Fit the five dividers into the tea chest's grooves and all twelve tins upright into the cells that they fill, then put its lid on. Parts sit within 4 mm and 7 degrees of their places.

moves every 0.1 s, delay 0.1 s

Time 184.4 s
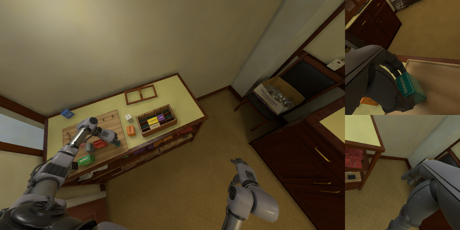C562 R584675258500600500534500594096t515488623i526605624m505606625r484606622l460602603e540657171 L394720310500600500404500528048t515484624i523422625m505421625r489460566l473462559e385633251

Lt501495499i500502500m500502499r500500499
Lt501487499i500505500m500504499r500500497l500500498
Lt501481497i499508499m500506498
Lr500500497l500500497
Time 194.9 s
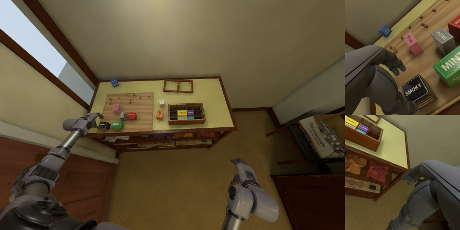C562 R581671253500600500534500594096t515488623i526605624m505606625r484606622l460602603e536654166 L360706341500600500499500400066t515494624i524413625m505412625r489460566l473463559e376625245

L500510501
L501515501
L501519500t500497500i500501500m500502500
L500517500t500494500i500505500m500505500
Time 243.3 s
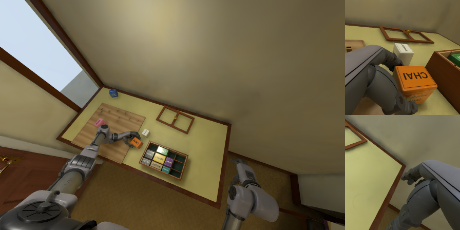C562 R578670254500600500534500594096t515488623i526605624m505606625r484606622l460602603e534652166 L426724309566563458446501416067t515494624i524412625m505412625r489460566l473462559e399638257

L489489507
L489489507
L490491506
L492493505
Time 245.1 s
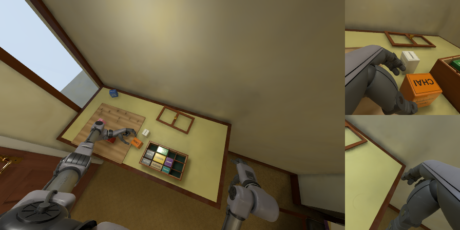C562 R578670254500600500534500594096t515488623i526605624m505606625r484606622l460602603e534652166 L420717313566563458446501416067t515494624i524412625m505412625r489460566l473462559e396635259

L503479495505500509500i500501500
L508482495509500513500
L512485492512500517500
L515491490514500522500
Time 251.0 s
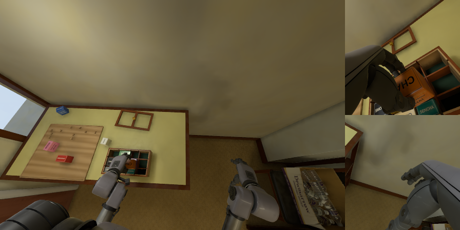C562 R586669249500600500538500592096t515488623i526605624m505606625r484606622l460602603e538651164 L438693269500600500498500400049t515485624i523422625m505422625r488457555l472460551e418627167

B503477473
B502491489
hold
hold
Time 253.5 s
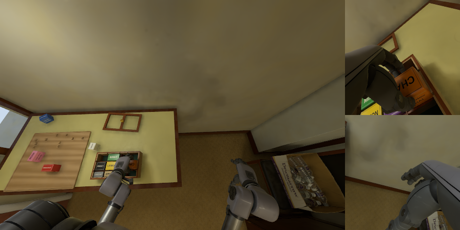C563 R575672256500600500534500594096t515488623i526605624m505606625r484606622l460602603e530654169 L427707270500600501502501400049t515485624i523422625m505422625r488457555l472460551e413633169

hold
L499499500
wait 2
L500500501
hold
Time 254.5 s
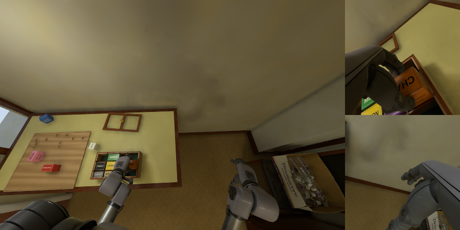C563 R575672256500600500534500594096t515488623i526605624m505606625r484606622l460602603e530654169 L427708270500600501502501400049t515485624i523422625m505422625r488457555l472460551e412633170

L500515500
L500517500
L500516500
L500512500t501486498i500507499m500507499
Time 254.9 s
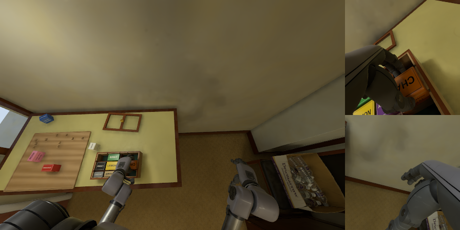C563 R575672256500600500534500594096t515488623i526605624m505606625r484606622l460602603e530654169 L427715270500600501502501400049t515486624i523422625m505422625r488457555l472460551e413635172

L500508500t500495500i500502500m500502500
L500505500t500501500i500499500m500499500
L500503500
Li500499500m500499500
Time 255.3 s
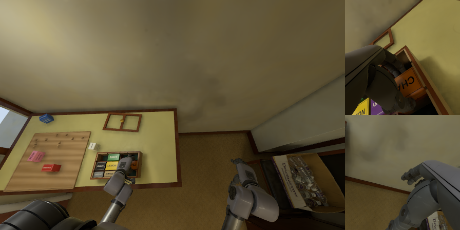C563 R575672256500600500534500594096t515488623i526605624m505606625r484606622l460602603e530654169 L427717270500600501502501400052t515487624i523421626m505420626r488457555l472460551e413636173

Lt500501500i500499500m500499500
Lt500503500i500497500m500497500
Lt500504500i500496500m500496500
Lt500503500m500497500r500501502l500501501
L500498500t500501500r500501505l500501504
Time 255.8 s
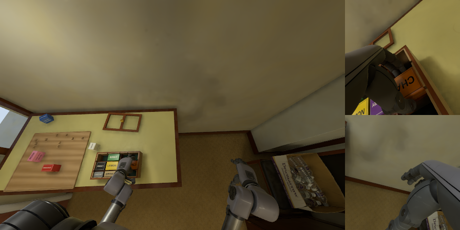C563 R575672256500600500534500594096t515488623i526605624m505606625r484606622l460602603e530654169 L427718270500600501502501400059t515491624i524416626m505416626r488458556l472460551e413636173

L499490501r500503506l501502505
L496480503500499500500t500498500i500502500m500502500r500502509l500501507
L485473511500497500500t500495500r500501506l500501505
L473472519499495500500t500498500i500501500
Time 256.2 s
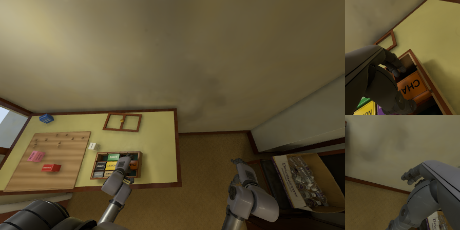C563 R575672256500600500534500594096t515488623i526605624m505606625r484606622l460602603e530654169 L426712271501600501504501400058t515490624i524417626m505417626r489460564l473462558e412635172

L461479529499493500500
L454488534500492500500
L450493536500492501500
L449494538500491501500
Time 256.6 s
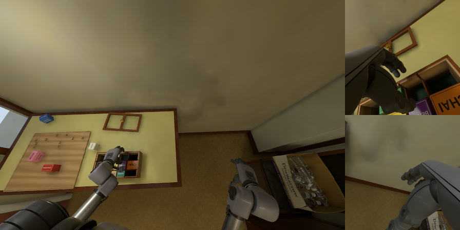C563 R575672256500600500534500594096t515488623i526605624m505606625r484606622l460602603e530654169 L408704283501600500514500401056t515488624i524417626m505418626r489460566l473462559e387631184

L450495537500491501500
L450497537500491501500
L449499537500491501500
L450499537501491500500
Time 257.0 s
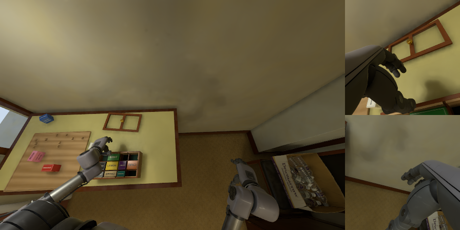C563 R575672256500600500534500594096t515488623i526605624m505606625r484606622l460602603e530654169 L384702302500600500528500404056t515488624i524417626m505418626r489460566l473462559e360615212

L449501537501491500500
L449502537500491501500
L451503536500491501500
L450504537500491501500
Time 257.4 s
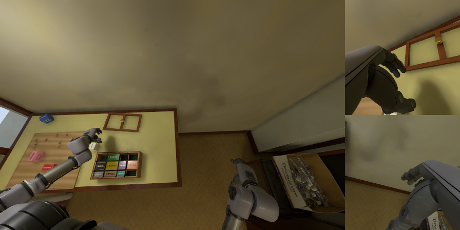C563 R575672256500600500534500594096t515488623i526605624m505606625r484606622l460602603e530654169 L364703316501600500540499408056t515488624i524417626m505418626r489460566l473462559e357612223

L452505535500491501500
L454506533500492501500
L461506529500493501500
L469507523500494501500
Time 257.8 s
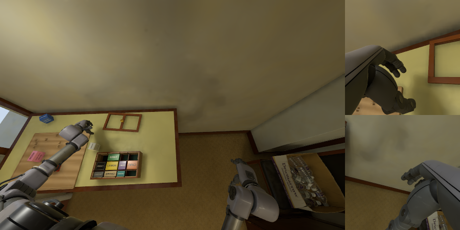C563 R575672256500600500534500594096t515488623i526605624m505606625r484606622l460602603e530654169 L343704331501600500551499414056t515488624i524417626m505418626r489460566l473462559e362619235

L479507516500496501500
L488508509500498501500
L495505504
hold
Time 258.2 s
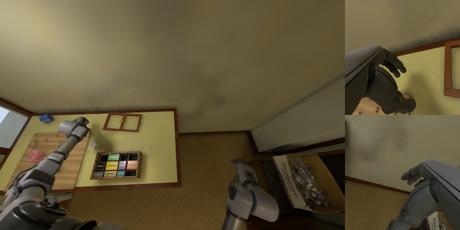C563 R575672256500600500534500594096t515488623i526605624m505606625r484606622l460602603e530654169 L335707338501600500556499417056t515488624i524417626m505418626r489460566l473462559e369626245

hold
L501501500
B500501500
B499505500
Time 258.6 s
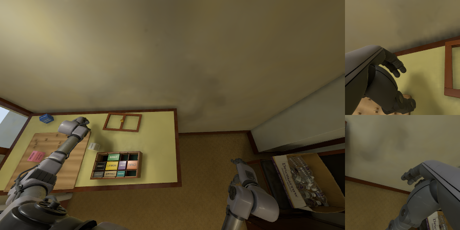C563 R575672256500600500534500594096t515488623i526605624m505606625r484606622l460602603e530654169 L335707338500600500555500417056t515488624i524417626m505418626r489460566l473462559e370626245

B498513500
B497522500
B497530500
B496538500
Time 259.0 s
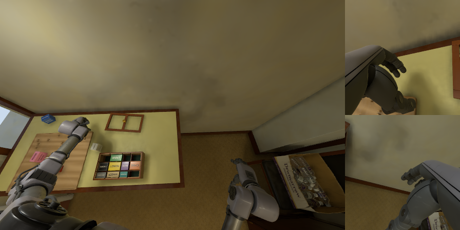C562 R574672258500600500534500594096t515488623i526605624m505606625r484606622l460602603e529654170 L333707338500600500556500417056t515488624i524417626m505418626r489460566l473462559e368626246

B495546500
B493553500
B493558500
B492563500
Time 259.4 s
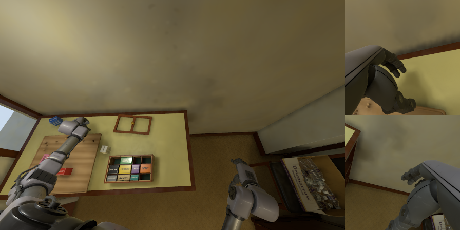C561 R577669257500600500534500594096t515488623i526605624m505606625r484606622l460602603e535652169 L336705338500600500556500417056t515488624i524417626m505418626r489460566l473462559e374624245

B492567501
B492568501
B492571500
B492569500
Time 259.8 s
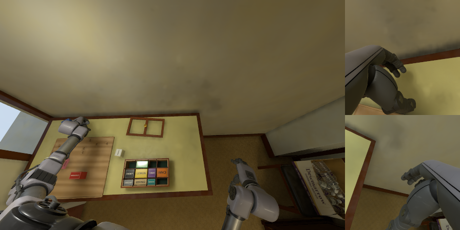C561 R569672259500600500535500594096t515488623i526605624m505606625r484606622l460602603e525654172 L330707341500600500555500417056t515488624i524417626m505418626r489460566l473462559e364626248

B492568500
B492566500
B492562500
B493556500
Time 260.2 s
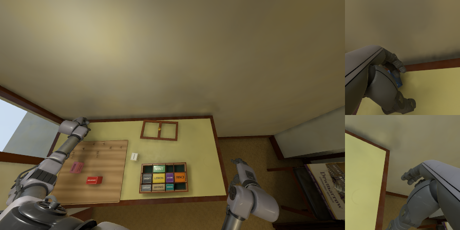C561 R575669261500600500533500594096t515488623i526605624m505606625r484606622l460602603e535651172 L334704340500600500556500417056t515488624i524417626m505418626r489460566l473462559e373623247

B494552500
B495546500
B495538500
B496529500
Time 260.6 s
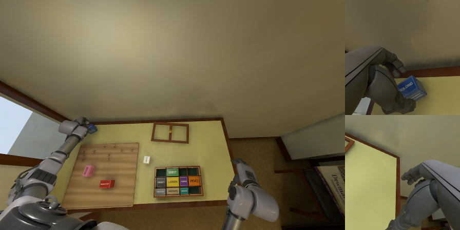C562 R577669257500600500534500594096t515488623i526605624m505606625r484606622l460602603e535651169 L336703337500600500556500417056t515488624i524417626m505418626r489460566l473462559e374623244

B498521500
B499512500
hold
hold
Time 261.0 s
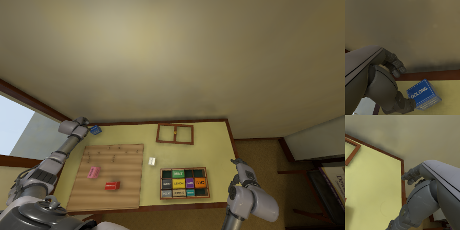C562 R578671257500600500534500594096t515488623i526605624m505606625r484606622l460602603e534653169 L337706337500600500556500417056t515488624i524417626m505418626r489460566l473462559e373625244

hold
hold
hold
hold
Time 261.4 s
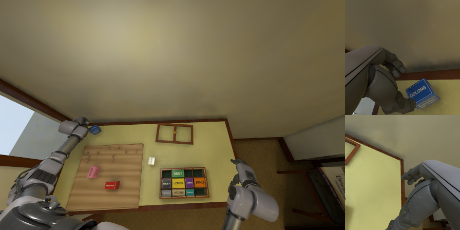C562 R578671256500600500534500594096t515488623i526605624m505606625r484606622l460602603e534653169 L338706337500600500556500417056t515488624i524417626m505418626r489460566l473462559e373625244

L503504500
L506508500
L507513499
L505516499
L502517499
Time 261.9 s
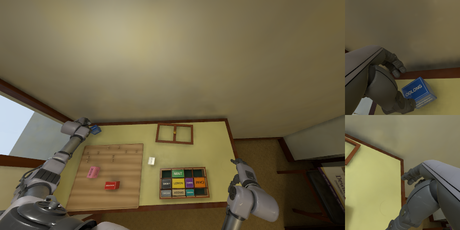C562 R578671256500600500534500594096t515488623i526605624m505606625r484606622l460602603e534653169 L340710336500600500556500417056t515488624i524417626m505418626r489460566l473462559e377629245

L501517500t500499500i500502500m500502500
L500515500t500495500i500505500m500505500
L500512500m500505500
L500508500t500495500i500505500m500506500
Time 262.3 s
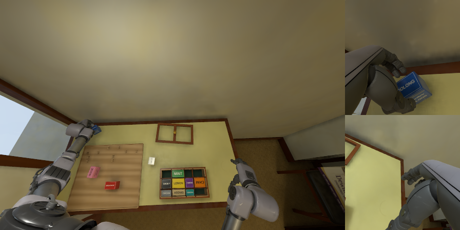C562 R578671256500600500534500594096t515488623i526605624m505606625r484606622l460602603e534653169 L340717336500600500556499417050t515486624i523420626m505421626r489460566l473462559e382633249

L500504500t500496500i500505500m500506500
Lt500496500i500505500m500506500
Lt500496500i499505500m500502500
L500501500t500501500i499506500m500500499
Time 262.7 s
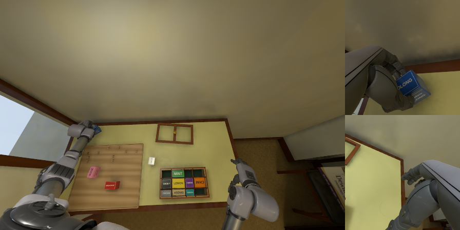C562 R578671256500600500534500594096t515488623i526605624m505606625r484606622l460602603e534653169 L340718336500600500556500417042t515483624i523426626m505426626r489460566l473462559e383633249

Lt501494499i500503499m500504498
Lt501487498i500505499m500507498r500500497l500500498
Lt502480496i500507498m500509498
L500500500t501482497r500500497l500500497
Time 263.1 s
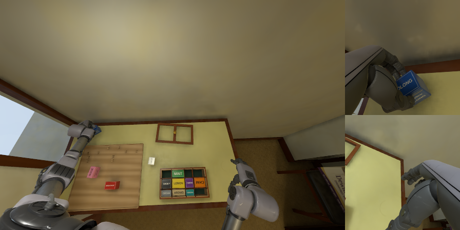C562 R578671256500600500534500594096t515488623i526605624m505606625r484606622l460602603e534653169 L340719336500600500556500417040t515482624i523427625m505427625r489460564l473462558e383633249

Lt501482497i499509499m500509498r500500497
Ll500500498
L501500500r500500497l500500498
hold
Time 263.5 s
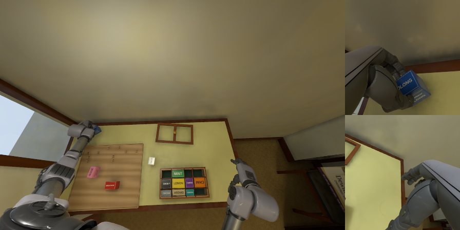C562 R578671256500600500534500594096t515488623i526605624m505606625r484606622l460602603e534653169 L340719336500600500556500417039t515482624i523427626m505428625r489460561l473462556e383633249

Li499508498r500499497l500500498
hold
Lr500499498l500499498
L500494500
L500484500r500499499l500499498
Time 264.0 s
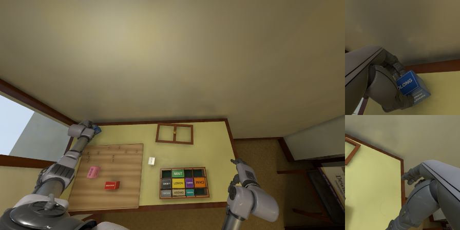C562 R578671256500600500534500594096t515488623i526605624m505606625r484606622l460602603e534653169 L340718336500600500556500417039t515481624i523427625m505428625r488459557l473462553e383633249

L499469500
L501456500
L513451499500502500500r500499499l500499499
L532454496500504500500
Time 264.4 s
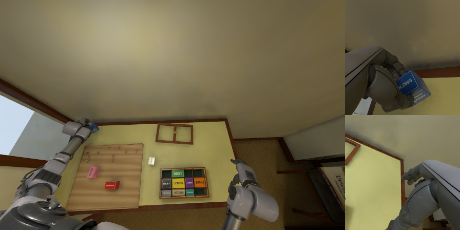C562 R578671256500600500534500594096t515488623i526605624m505606625r484606622l460602603e534653169 L341704336499600500556500417039t515481624i523427625m505428625r488458557l473461551e369621240

L550466493500506499500
L560482491499507499500
L566491490499508499500
L567494490500508499500
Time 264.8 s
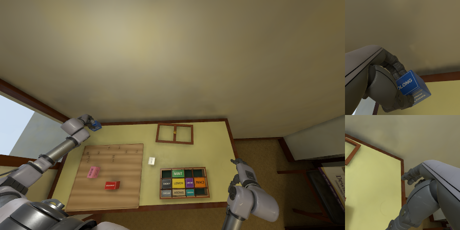C562 R578671256500600500534500594096t515488623i526605624m505606625r484606622l460602603e534653169 L363691333499600500548501412039t515481624i523427625m505428625r488457556l472460551e363614235

L566496491500508499500
L566497491499508499500
L567499491499508499500
L565501491500507499500
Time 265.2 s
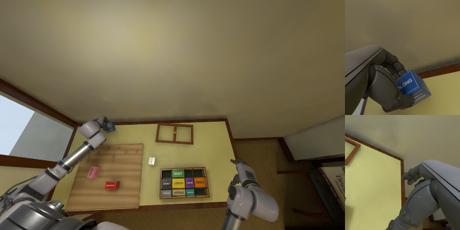C562 R578671256500600500534500594096t515488623i526605624m505606625r484606622l460602603e534653169 L388690330499600500539500408039t515481624i523427625m505428625r488457556l472460551e371626230

L567502491500508499500
L565503491500508500500
L564504492500507500500
L565506491500507500500
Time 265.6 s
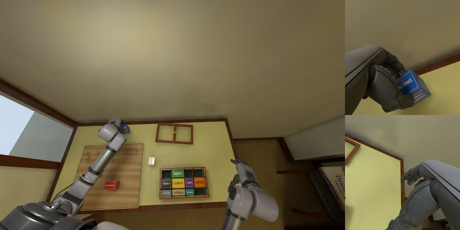C562 R578671256500600500534500594096t515488623i526605624m505606625r484606622l460602603e534653169 L416690326500600500528500404039t514481624i523427625m505427625r488457556l472460551e398647224

L557506492500507500500
L548506493500506499500
L534505495500504499500
L524505497500503500500
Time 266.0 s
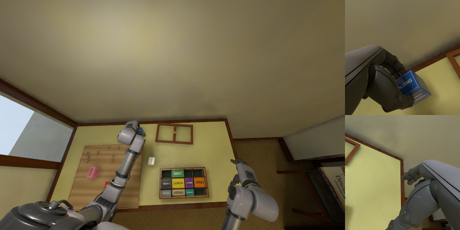C562 R578671256500600500534500594096t515488623i526605624m505606625r484606622l460602603e534653169 L440693322500600500519500402039t514481624i523427625m505427625r488457556l472460551e429655219

L512505498
L505502499
L501500500500500499500
hold
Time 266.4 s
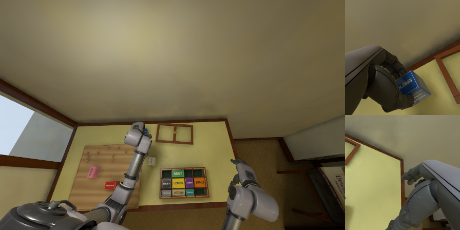C562 R578671256500600500534500594096t515488623i526605624m505606625r484606622l460602603e534653169 L448695321500600500516500401039t514481624i523427625m505427625r488457556l472460551e437655217

hold
B498498499
B492492497
B483484494
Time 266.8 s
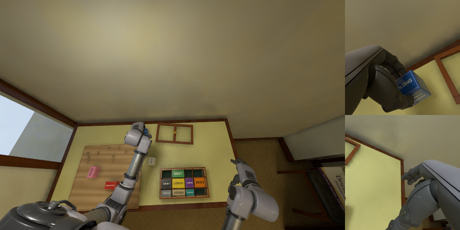C562 R578671256500600500534500594096t515488623i526605624m505606625r484606622l460602603e535653167 L448694321500600500516500401039t514481624i523427625m505427625r488457556l472460551e438655216

B474477491
Lt503482496m500510497l500499500 B467470488
B461464486
B456460485
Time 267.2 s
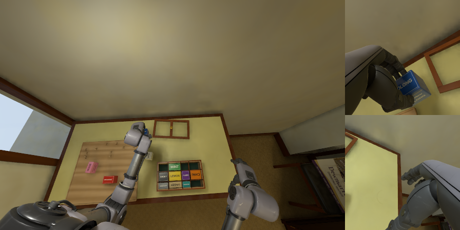C561 R582669253500600500535500594096t515488623i526605624m505606625r484606622l460602603e538651162 L452692319500600500515500401039t515481624i523427625m505428625r488457556l472460551e442653212

B452457483
B452457483
B451457483
B454459484
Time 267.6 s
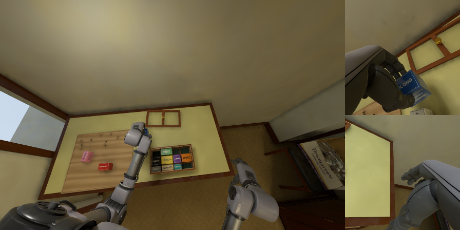C562 R580670252500600500535500594096t515488623i526605624m505606625r484606622l460602603e534652165 L450693318500600500515500401039t516481624i523427625m505428625r488457556l472460551e438654215

Lt500482496 B458462484
B463466486
B470473489
B477480492
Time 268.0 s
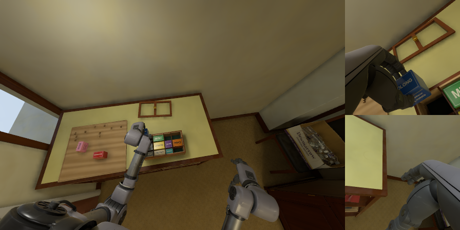C562 R581672250500600500535500594096t515488623i526605624m505606625r484606622l460602603e536654161 L451695317500600500515500401039t515481624i523427625m505428625r488457556l472460551e440656212

B486487495
hold
hold
hold
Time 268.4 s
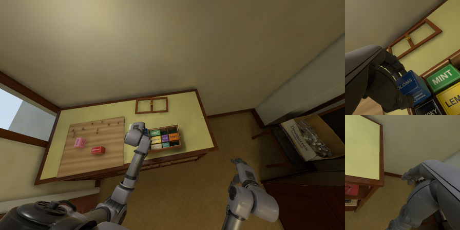C563 R584669253500600500535500594096t515488623i526605624m505606625r484606622l460602603e538651167 L454692320500600500515500401039t515481624i523427625m505428625r488457556l472460551e441653217

hold
hold
hold
hold
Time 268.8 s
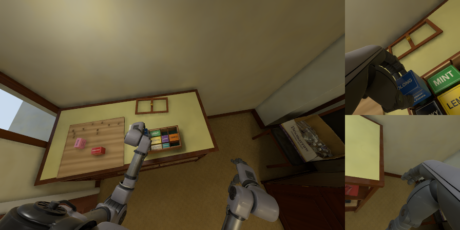C562 R578671253500600500535500594096t515488623i526605624m505606625r484606622l460602603e533653166 L448694319500600500515500401039t515481624i523427625m505428625r488457556l472460551e436655216

L499502502
L497504503500501501500
L497505504
L499505502
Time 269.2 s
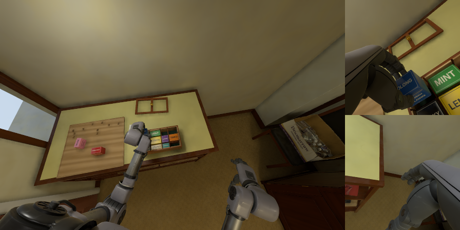C562 R583669254500600500535500594096t515488623i526605624m505606625r484606622l460602603e538651167 L453694322499600500514500401039t515481624i523427625m505428625r488457556l472460551e440653218

L500505501
L500505500
L499507500
L500510500
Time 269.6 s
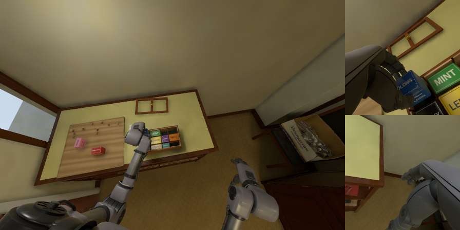C562 R584669254500600500535500594096t515488623i526605624m505606625r484606622l460602603e538651167 L453696322499600500514500401039t515481624i523427625m505428625r488457556l472460551e440653218

L500511500
L500510500
L500510500501500501500
L500509500
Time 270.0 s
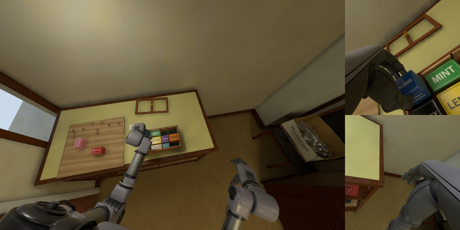C562 R583669254500600500535500594096t515488623i526605624m505606625r484606622l460602603e538651167 L453700322499600500514500401039t515481624i523427625m505428625r488457556l472460551e440653218

L500507500500500500500
L500505500
L500503500
hold
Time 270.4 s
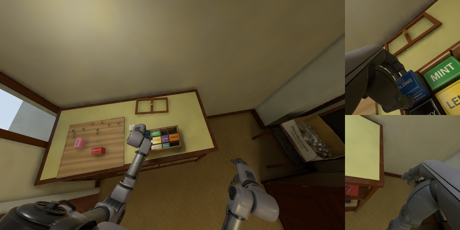C562 R583669254500600500535500594096t515488623i526605624m505606625r484606622l460602603e538651167 L453703322499600501514501401039t515481624i523427625m505428625r488457556l472460551e440653218

hold
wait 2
L500506500t502483497
L500511500t502487498i500506499m500508498
L500510500t500496500i500502500m500503500
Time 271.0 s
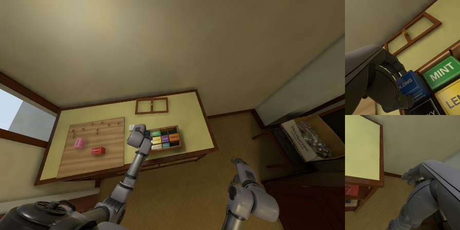C562 R584669254500600500535500594096t515488623i526605624m505606625r484606622l460602603e538651167 L453704322499600501514501401039t515481624i523427625m505428625r488457556l472460551e440653218

L500506501t499500500i500499500m500499500
L500503501t499500500
Lt500500499i500499500m500499500
L499500500t500501500i500499500m500499500
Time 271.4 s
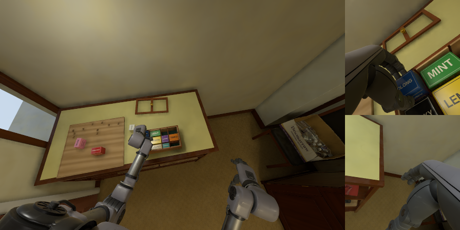C562 R584669254500600500535500594096t515488623i526605624m505606625r484606622l460602603e538651167 L453708322499600501514501401042t514483625i523426626m505426626r488457556l472460551e440653218

Lt500503500i500497500m500497500
L500500500t500504500i500496500m500496500
Lt501502500i500496500m500496500r500502504l500502503
L500499500t501499500i500499500m500498500r500503506l500501504
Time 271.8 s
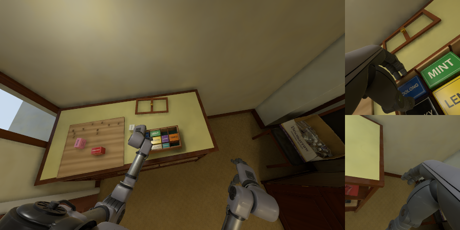C562 R584669254500600500535500594096t515488623i526605624m505606625r484606622l460602603e538651167 L453708322499600501514501401049t514486624i523423626m505423626r488457556l472460551e440653218

L496492502500501500500t500501500i500496500m500496500r500503507l500501504
L490484505t500505500i501493500m500493499r500501506l500501505
L477484512500503499500t500506500r500500504
L465488520499505499500l500501504
